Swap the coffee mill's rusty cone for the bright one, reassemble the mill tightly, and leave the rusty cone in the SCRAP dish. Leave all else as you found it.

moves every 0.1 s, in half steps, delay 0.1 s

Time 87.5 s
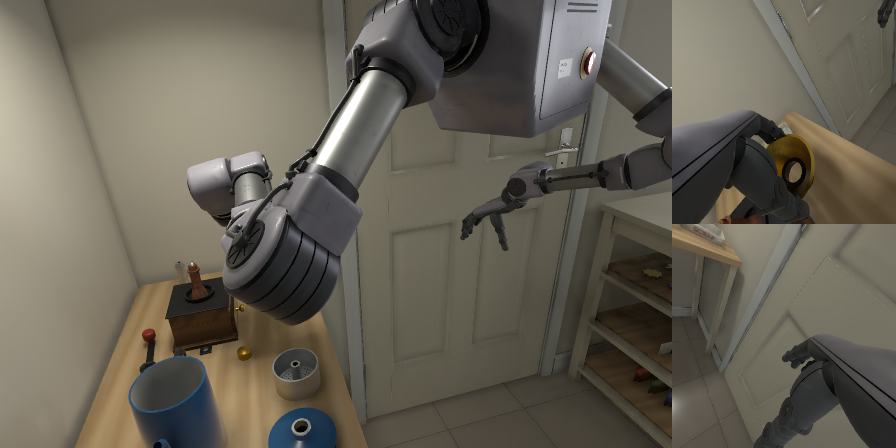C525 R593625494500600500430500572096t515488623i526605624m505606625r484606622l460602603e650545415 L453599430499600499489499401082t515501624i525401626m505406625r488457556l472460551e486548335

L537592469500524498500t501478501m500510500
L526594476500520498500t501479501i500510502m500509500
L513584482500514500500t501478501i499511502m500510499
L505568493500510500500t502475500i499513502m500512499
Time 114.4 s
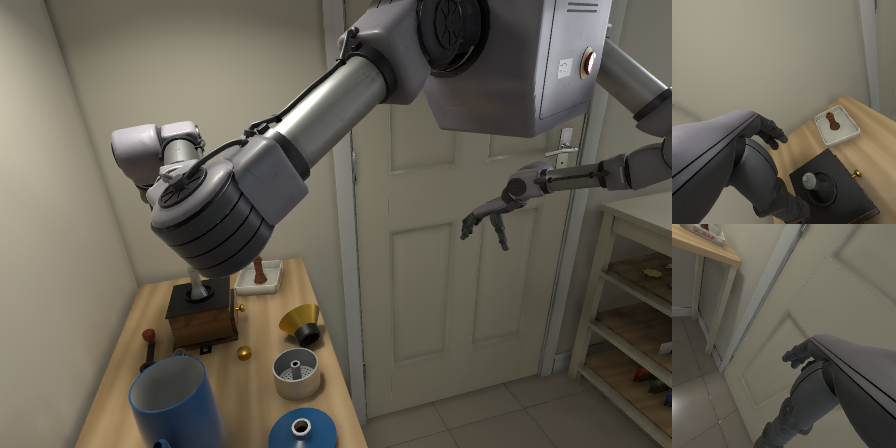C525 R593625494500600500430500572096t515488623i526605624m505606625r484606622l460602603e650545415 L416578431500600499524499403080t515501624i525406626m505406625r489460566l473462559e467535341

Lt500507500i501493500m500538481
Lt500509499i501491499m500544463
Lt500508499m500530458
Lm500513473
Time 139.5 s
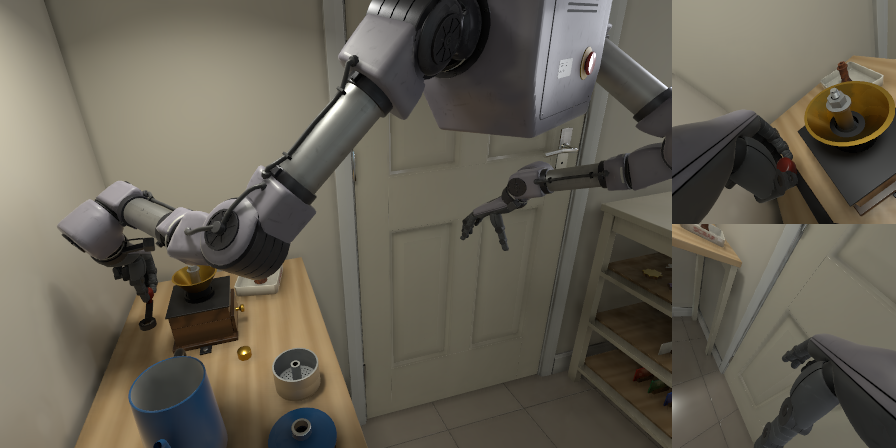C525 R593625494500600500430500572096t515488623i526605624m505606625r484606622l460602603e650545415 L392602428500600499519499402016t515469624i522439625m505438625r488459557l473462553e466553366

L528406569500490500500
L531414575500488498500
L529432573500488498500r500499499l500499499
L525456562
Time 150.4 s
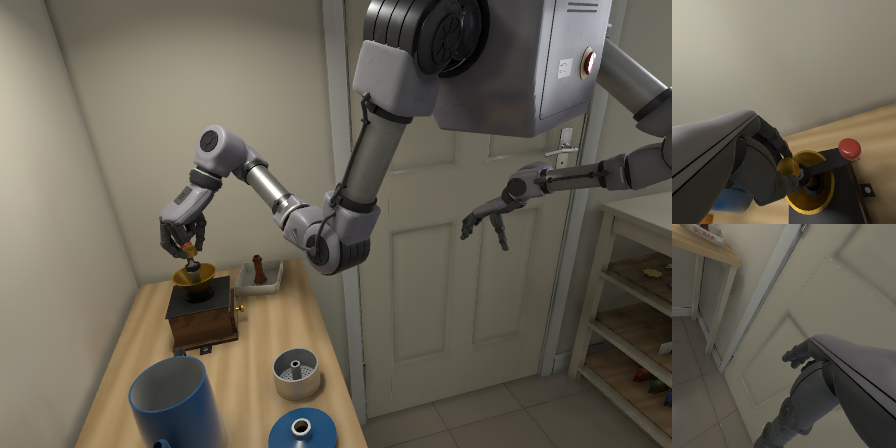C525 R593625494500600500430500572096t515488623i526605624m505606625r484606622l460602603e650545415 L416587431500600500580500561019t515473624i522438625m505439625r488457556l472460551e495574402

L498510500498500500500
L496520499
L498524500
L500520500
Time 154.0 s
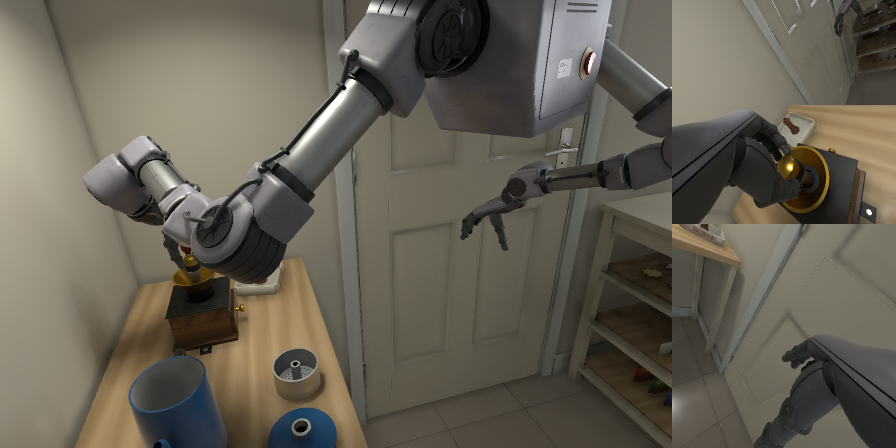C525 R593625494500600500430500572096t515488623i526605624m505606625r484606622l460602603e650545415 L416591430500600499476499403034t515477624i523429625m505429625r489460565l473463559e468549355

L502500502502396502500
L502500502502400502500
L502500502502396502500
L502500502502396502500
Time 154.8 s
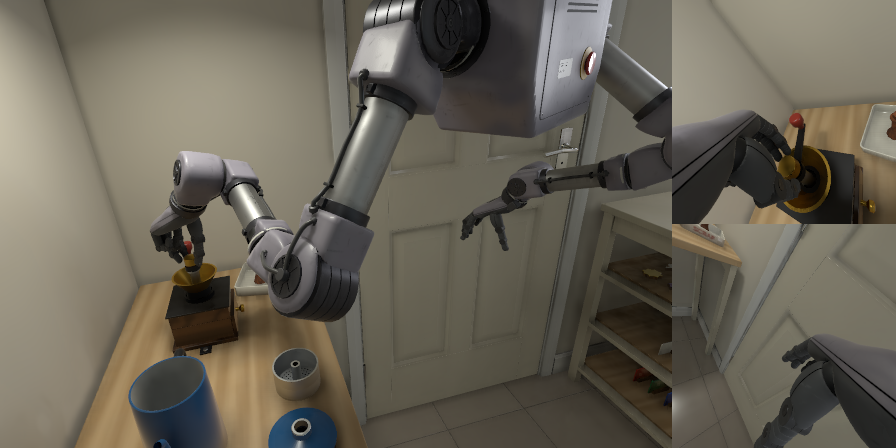C525 R593625494500600500430500572096t515488623i526605624m505606625r484606622l460602603e650545415 L416591430500600501594500465034t515477624i523429625m505429625r489460566l473463559e491569365

L502500500498396500500
L502500500498396500500t500499500i500501500m500502500
L502500502498396500500t500495500i500504500m500505500
L502500502498404502500m500505500
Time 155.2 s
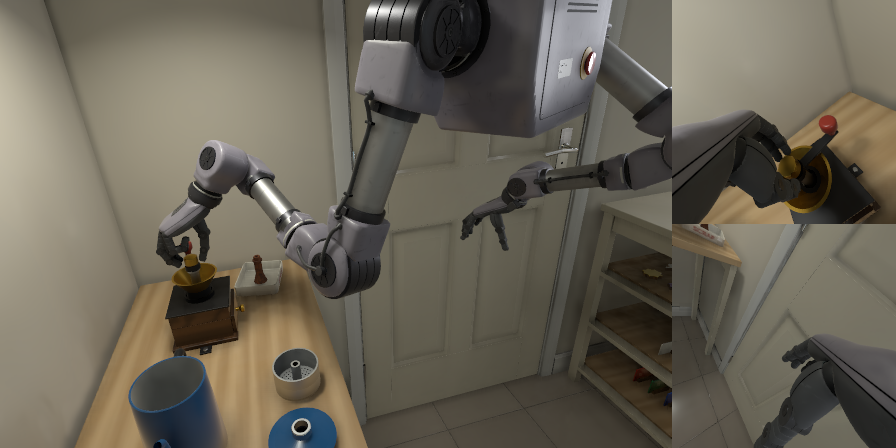C525 R593625494500600500430500572096t515488623i526605624m505606625r484606622l460602603e650545415 L416591430500600501593499537030t515476624i523430625m505431625r489460566l473463559e498576392

L500500502498438502500t500496500i500504500m500505500
L498500502498474500500t500496500i500504500m500505500
Lt500501500i500504500m500505500
Li500504500m500500499
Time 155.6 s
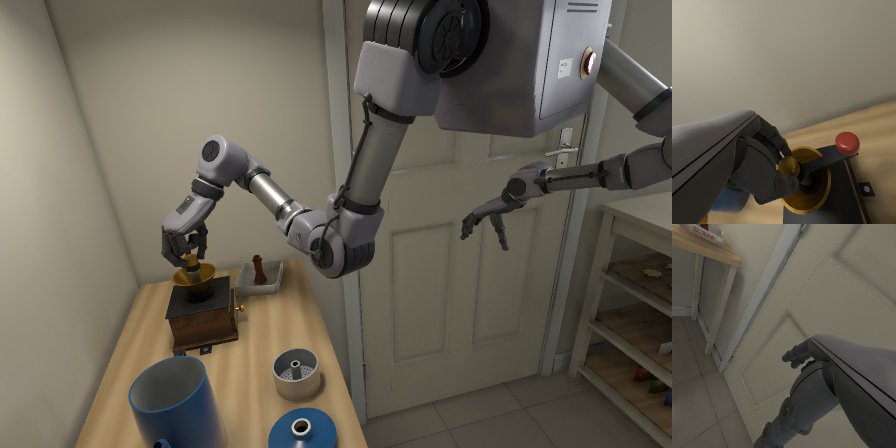C525 R593625494500600500430500572096t515488623i526605624m505606625r484606622l460602603e650545415 L416591431500600500580500561023t514474625i522435625m505436626r489460566l473463559e496575401

Lt501493499i500501500m500503499
L502500500498508500500t502481495i500506498m500507497r500500498l500500498
L500500500500546500500t503473491i499510496m500512495r500500497
L498502500500588500500i499511496m500512495l500500497
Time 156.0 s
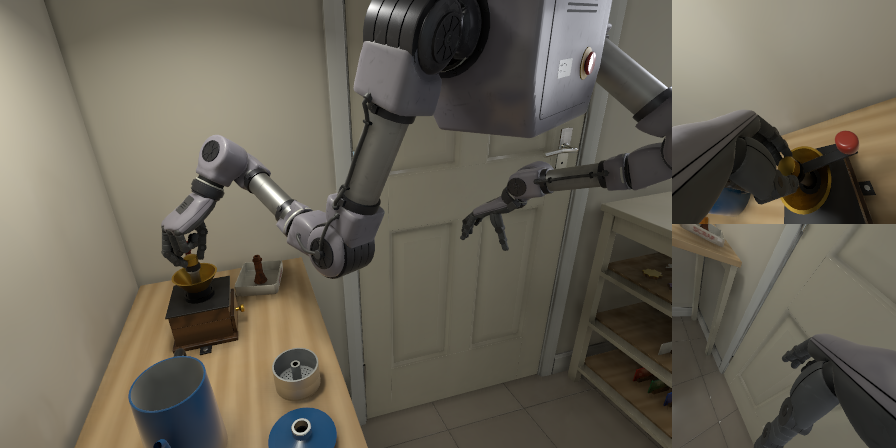C525 R593625495500600500430500572096t515488623i526605624m505606625r484606622l460602603e650545415 L416591431500600500587500550020t515471624i522435625m505437625r489460564l473463558e497576397

L498500498500610500500i499512496m500513495r500500497
L498498500500618500500t503473490i499513496m500513495r500500497l500500498
L498498500500620500500t503472490l500500498
L498500500502616500500i499513496r500499497l500500498
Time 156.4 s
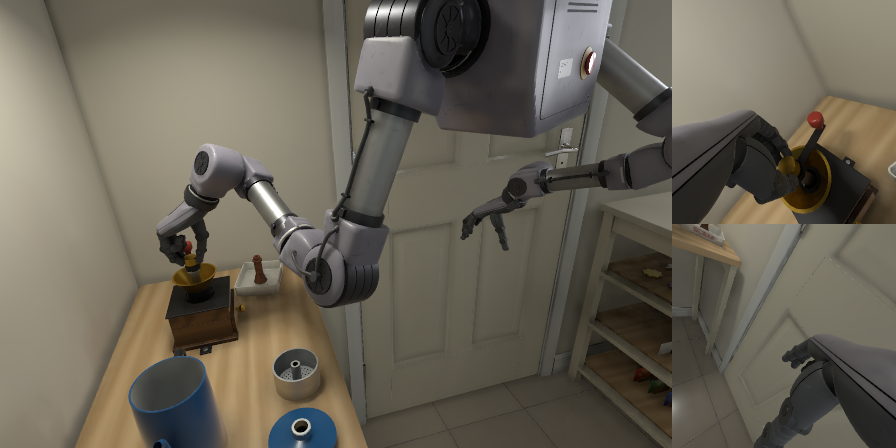C525 R593625494500600500430500572096t515488623i526605624m505606625r484606622l460602603e650545416 L416592431500600499596500472019t515471624i522436625m505438625r489460560l473463555e493572369

L500500500502616498500l500499498
L500500500500618498500
L500500500501618496500r500499498l500499498
L500500498501618496500
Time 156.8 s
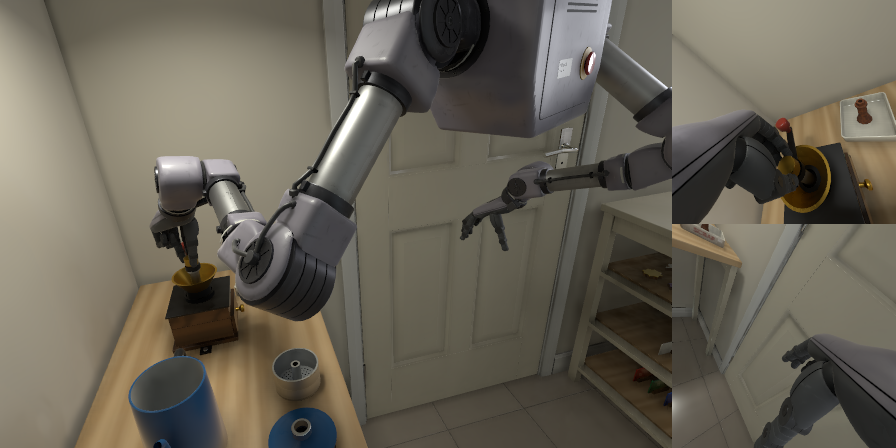C525 R593625494500600500430500572096t515488623i526605624m505606625r484606622l460602603e650545415 L416592431499600498545499411019t515471624i522436625m505438625r488459558l473462553e477551347

L500500498501616496500
L500500498502616498500i499514495r500499499l500499499
L500500498502616498500
L500498500500608498500t501479493i499511497m500510496
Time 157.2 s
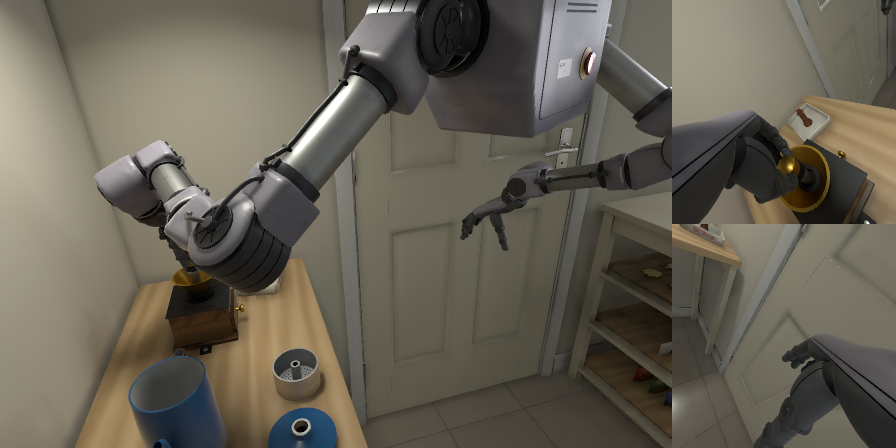C525 R593625494500600500430500572096t515488623i526605624m505606625r484606622l460602603e650545415 L416592431499600500465500406019t515470624i522435625m505437625r488457556l472461551e467549358

L502498500498574498500t500493498i500504499m500504499
L502498500498530498500t500501500i500499500m500500499r500501501l500501501
L500498498m500499500
Lt501500500i500499500
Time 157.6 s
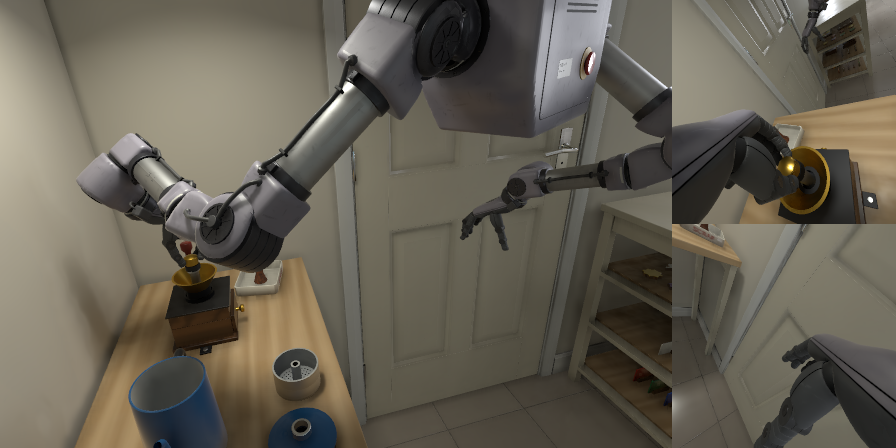C525 R593625494500600500430500572096t515488623i526605624m505606625r484606622l460602603e650545415 L416591431500600500436500423023t515473625i522434625m505436625r488458557l473461552e464552370

Li500499500m500499500
Lt500502500i500497500m500498500
Lt500505499i501494500m500493499r500501502l500500502
Li500496500m500493499r500501505l500501504
Lt500503500m500496500r500501505l500501505
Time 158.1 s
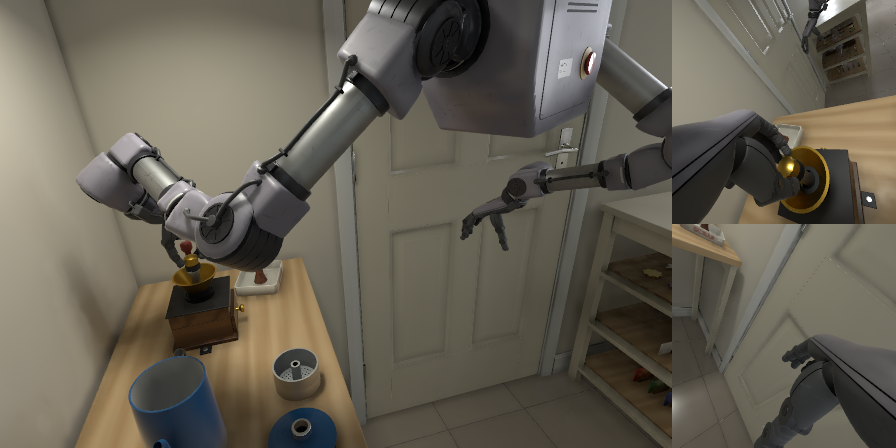C525 R593625494500600500430500572096t515488623i526605624m505606625r484606622l460602603e650545415 L416591431500600500437500423033t515477624i523428625m505430625r488459559l473462554e464552370

L500502500500494500500t500500501i500501500r500501506l500501505
L500502500500460500500
L500502498500424502500t500499500m500501500r500500503
L501500496500404502500
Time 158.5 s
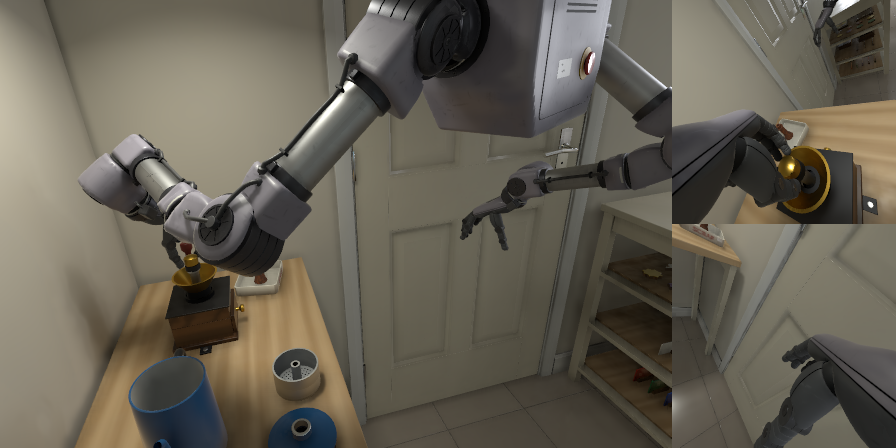C525 R593625494500600500430500572096t515488623i526605624m505606625r484606622l460602603e650545415 L416592431500600499460499409033t515477625i523429625m505429625r489460565l473463559e466550361

L500500500502400500500r500500501
L501498504502398500500
L502500502502402502500
L502500502502402502500
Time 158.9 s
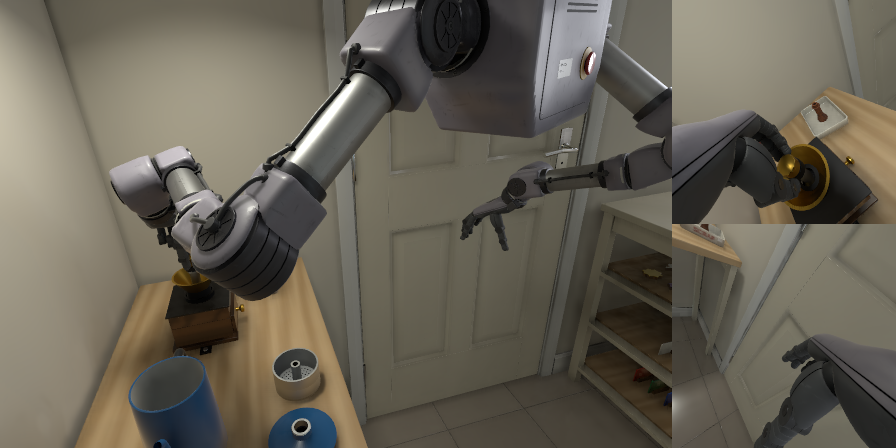C525 R593625494500600500430500572096t515488623i526605624m505606625r484606622l460602603e650545415 L416591430500600498528498404033t515477624i523429625m505429625r489460566l473463559e473548346

L502500502502398502500
L502498502502398502500
L500500502502400502500
L500500502500398502500
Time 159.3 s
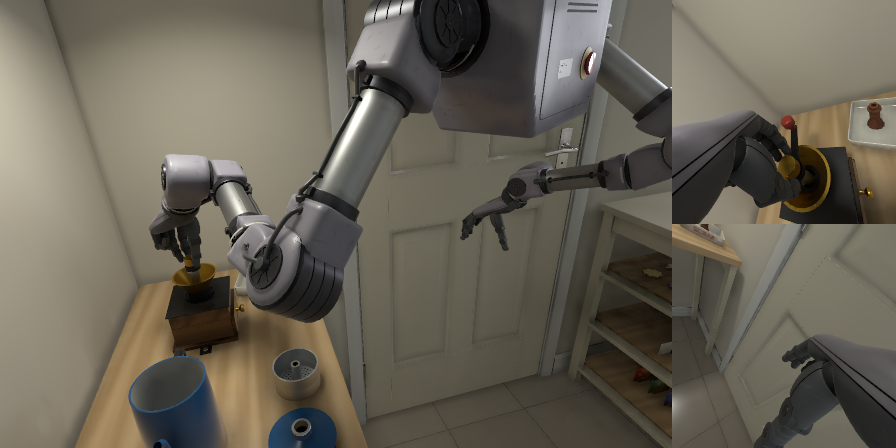C525 R593625494500600500430500572096t515488623i526605624m505606625r484606622l460602603e650545415 L416591430501600500584500446033t515477624i523429625m505429625r489460566l473463559e487564356

L500500502498400502500t500498500i500501500m500502500
L502500500498400502500t500495500i500505500m500505500
L502500500498406502500m500505500
L502500502498438502500t500499500i500505500m500505500
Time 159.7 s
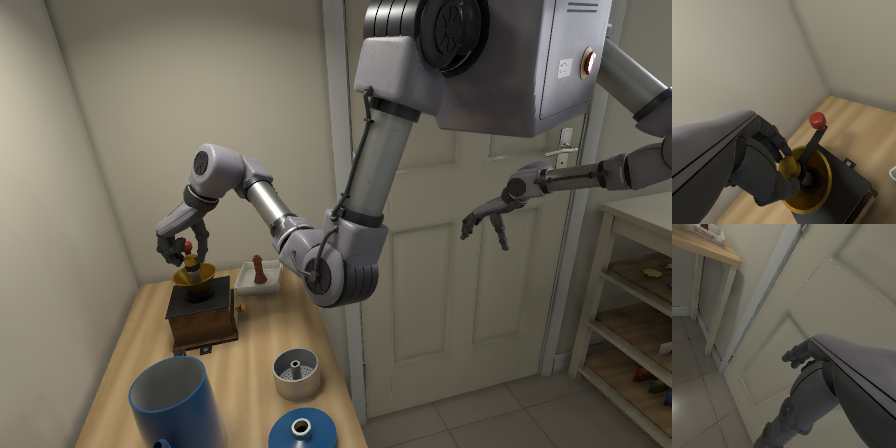C525 R593625494500600500430500572096t515488623i526605624m505606625r484606622l460602603e650545415 L416592430500600501599500513026t515474625i522433625m505433625r489460566l473463559e497576384

L500500502498476500500t500501500i500505500m500505500
Li500505500m500505500
Lt500495499i500502499m500502499
Lt501483496i500506498m500505497r500500498l500499499
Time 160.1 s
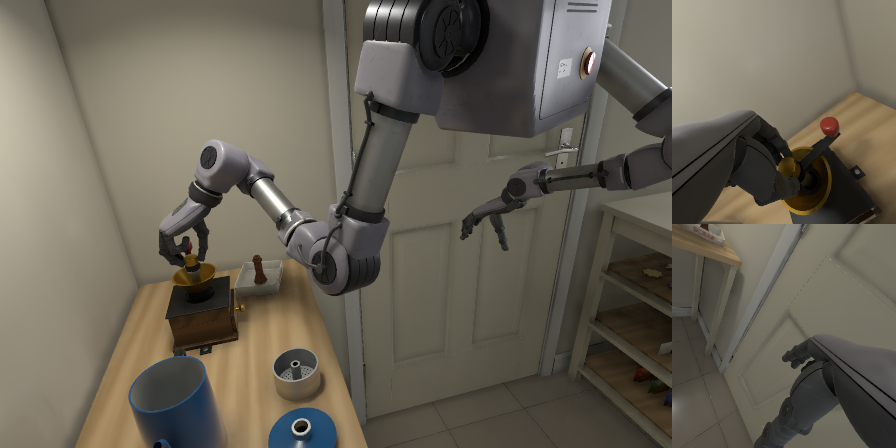C525 R593625494500600500430500572096t515488623i526605624m505606625r484606622l460602603e650545415 L415591431500600500597500523023t515475624i522436626m505437626r489460566l473463559e498576389

L502500500500508500500t502474492i499511496m500510495r500500497l500500497
L500500500500546500500t502480494i499510497m500509496r500500497
L498500498500588500500t502482495r500500497l500500498
L498498498500612500500t503481494i499511497r500500497l500500498
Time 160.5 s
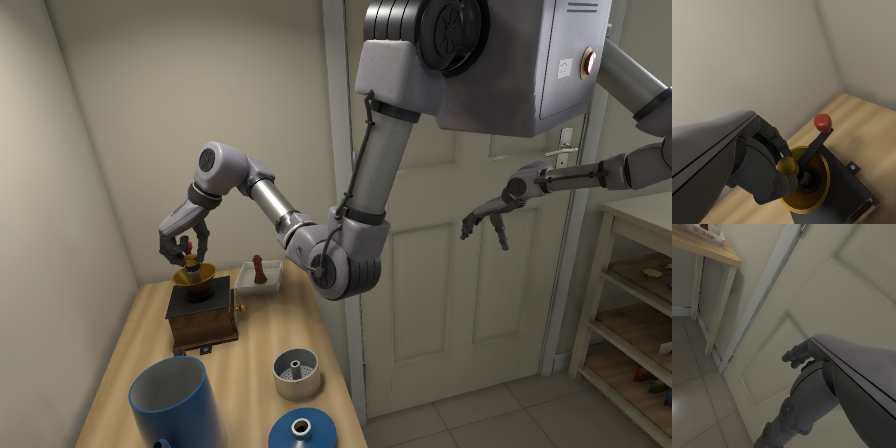C525 R593625495500600500430500572096t515488623i526605624m505606625r484606622l460602603e650545415 L416592431500600500600500492020t515472624i522436625m505438625r489460562l473463556e496574377

L500498498500614500500t502478492i499512496m500510496r500500497l500500498
L500498500500616500500t502475491i499513496r500500497l500500498
L500500500500618498500t501474490i499514495m500511495r500499497l500499498
L500500500501618496500l500499498
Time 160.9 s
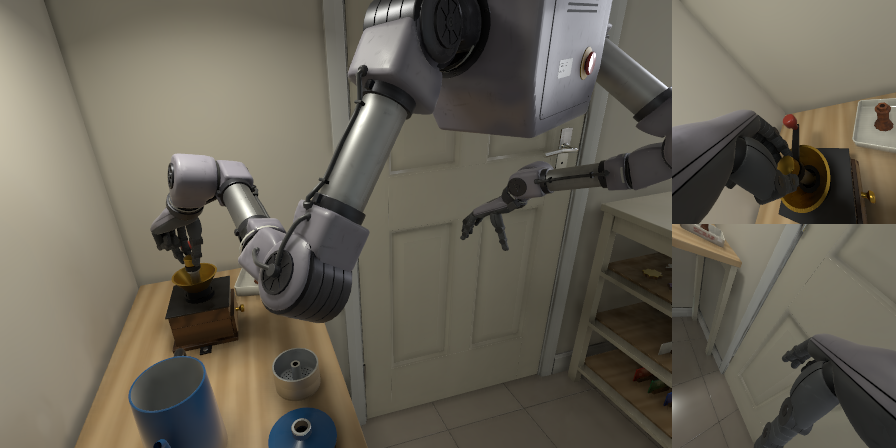C525 R593625494500600500430500572096t515488623i526605624m505606625r484606622l460602603e650545416 L416592431499600498562499422019t516471624i522436625m505438625r489460558l473462554e481557349

L498500498501618496500r500499498l500499498
L498500498502616498500
L498498498502614498500
L498498498500616498500t502475491m500512495r500499499l500499499
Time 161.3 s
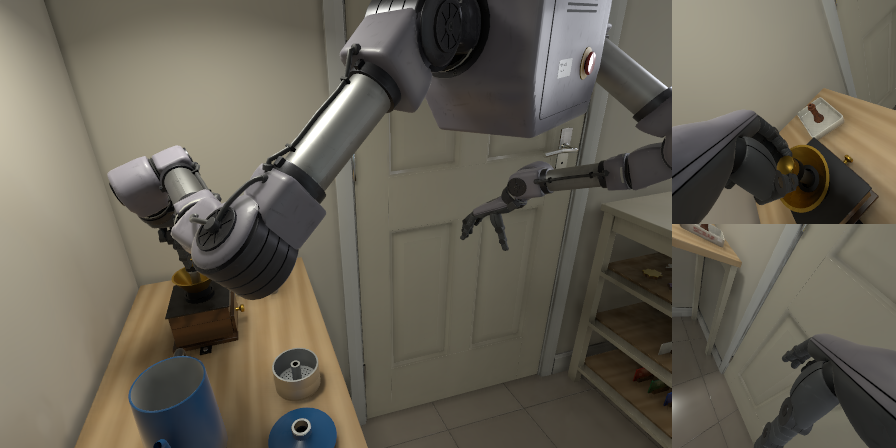C525 R593625494500600500430500572096t515488623i526605624m505606625r484606622l460602603e650545415 L416592431499600499485499401019t515470624i522435625m505437625r488459557l473461552e469548352

L500498500500610498500t501481494i499512496m500510496
L500496500500574498500t500494499i500504499m500504499
L500498500498532498500t500501500i500499500m500499500r500501501l500501501
hold
